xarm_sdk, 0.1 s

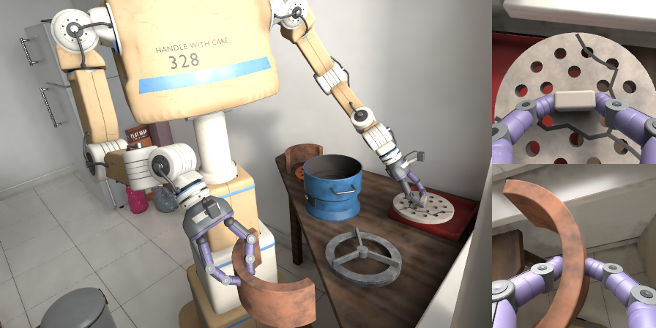R 490 -123 269, 58 23 -78, 11 -97 -21, 11, tips 0 -14 145, 0 14 146. L 345 527 110, 53 30 -79, 49 -87 -1, 29, tips 0 24 145, 0 -22 146. Base. Camera 894 -248 682, -84 33 -43, 41 90 -11
right.set_servo_cartesian([490.4, -122.6, 269.3, -165.1, -36.5, -2.3])
right.set_gripper_position(74)
right.move_thumb(0.0, -13.9, 145.3)
right.move_index(0.0, 13.7, 145.8)
left.set_servo_cartesian([345.0, 527.5, 110.0, -179.4, -37.7, 28.8])
left.set_gripper_position(195)
left.move_thumb(0.0, 23.8, 145.4)
left.move_index(0.0, -21.7, 146.0)
base.move(0.0, 0.0, 0.0)

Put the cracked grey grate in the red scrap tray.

right.set_servo_cartesian([489.9, -122.6, 270.7, -164.6, -36.5, -2.6])
right.set_gripper_position(1)
right.move_thumb(0.0, 16.0, 127.3)
right.move_index(0.0, -26.4, 119.3)
left.set_servo_cartesian([329.5, 580.7, 94.1, -179.1, -37.7, 31.3])
left.set_gripper_position(96)
left.move_thumb(0.0, -7.7, 130.5)
left.move_index(0.0, 20.9, 121.4)
